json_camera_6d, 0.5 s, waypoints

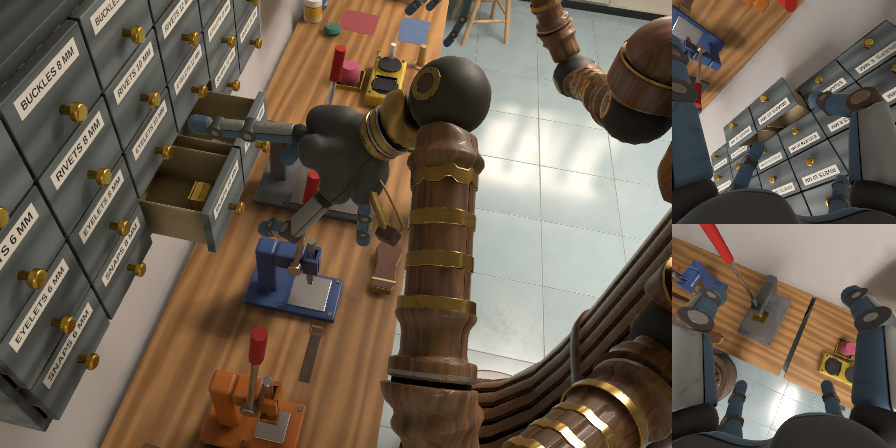R 220 -554 1437, -68 52 52, 36 -37 85, 195, tips 0 -110 179, 109 0 179, 0 109 179, -109 0 179. L -75 -46 762, -67 29 68, -19 82 -54, 99, tips 0 60 179, 146 0 158, 0 -59 179, -144 0 159. Camera 2165, 5 -62 -78
{"right": {"position": [0.220, -0.554, 1.437], "rotation": [-0.639, -0.766, -0.064, 0.361, -0.373, 0.855], "gripper": 0.195, "thumb": [0.000, -0.110, 0.179], "index": [0.109, 0.000, 0.179], "middle": [0.000, 0.109, 0.179], "ring": [-0.109, 0.000, 0.179]}, "left": {"position": [-0.075, -0.046, 0.762], "rotation": [0.714, 0.494, 0.497, -0.190, 0.819, -0.541], "gripper": 0.099, "thumb": [0.000, 0.060, 0.179], "index": [0.146, 0.000, 0.158], "middle": [0.000, -0.059, 0.179], "ring": [-0.144, 0.000, 0.159]}}

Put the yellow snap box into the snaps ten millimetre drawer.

{"done": true}
